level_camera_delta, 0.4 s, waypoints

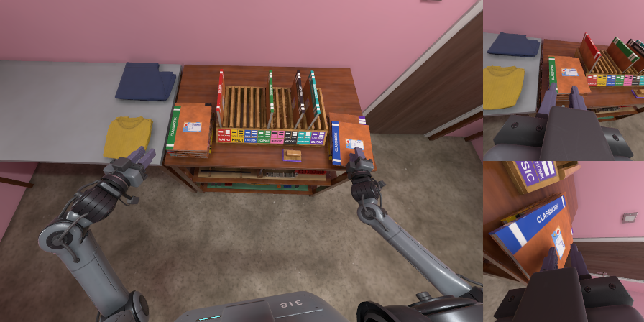R 501 701 311, 27 35 90, 10 -94 33, 28. L -317 534 238, 22 44 87, 97 -1 -24, 28. Base. Camera 789, 0 93 36, 100 0 0

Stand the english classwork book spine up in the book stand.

R458503442509500497500 L499500499500500500500 B499500500
